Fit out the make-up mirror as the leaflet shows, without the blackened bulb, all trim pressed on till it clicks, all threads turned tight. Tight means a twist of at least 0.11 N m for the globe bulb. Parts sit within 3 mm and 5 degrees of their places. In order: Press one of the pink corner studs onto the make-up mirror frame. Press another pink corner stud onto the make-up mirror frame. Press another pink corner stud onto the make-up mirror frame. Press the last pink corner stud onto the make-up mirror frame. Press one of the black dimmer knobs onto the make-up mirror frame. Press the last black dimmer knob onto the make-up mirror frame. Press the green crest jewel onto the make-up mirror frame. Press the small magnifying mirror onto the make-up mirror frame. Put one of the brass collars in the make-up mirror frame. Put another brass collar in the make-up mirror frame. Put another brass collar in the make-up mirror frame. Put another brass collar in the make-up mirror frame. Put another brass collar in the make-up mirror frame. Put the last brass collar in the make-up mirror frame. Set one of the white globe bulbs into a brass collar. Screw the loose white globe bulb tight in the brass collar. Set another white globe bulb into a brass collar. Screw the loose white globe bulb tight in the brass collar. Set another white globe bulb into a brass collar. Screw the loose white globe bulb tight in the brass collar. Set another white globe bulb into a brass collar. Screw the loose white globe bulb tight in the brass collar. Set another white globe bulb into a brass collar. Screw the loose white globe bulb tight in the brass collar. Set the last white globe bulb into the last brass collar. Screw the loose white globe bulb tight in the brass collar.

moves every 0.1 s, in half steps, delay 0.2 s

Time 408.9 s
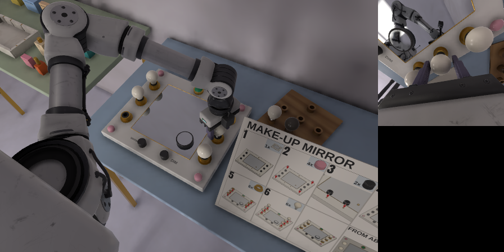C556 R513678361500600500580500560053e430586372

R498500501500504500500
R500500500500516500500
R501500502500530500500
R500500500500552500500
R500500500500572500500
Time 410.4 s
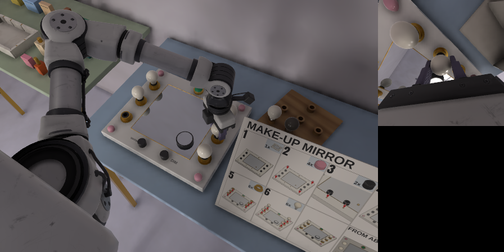C556 R513678362500600499531499405043e428591372

R503500498501570502500
R503500498500530500500
hold
hold
R500500500500500500500
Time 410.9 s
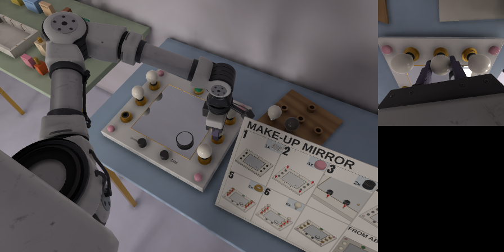C556 R513678362500600499468499405043e428592373

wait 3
R502500499500498500510
R503500498500494500500
R503500498502484499500
R503500498502470499500
R502500499500448500500
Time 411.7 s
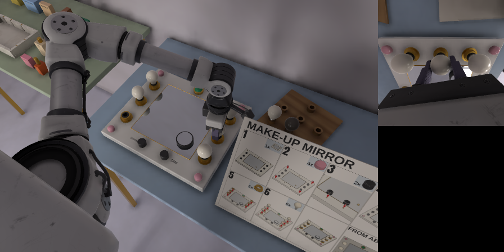C556 R513678362500600499471499404047e428592373

R500500500499428498500
R498500501499408498500
R500500500500394500500
R500500500500386500500
R500500500500386500500
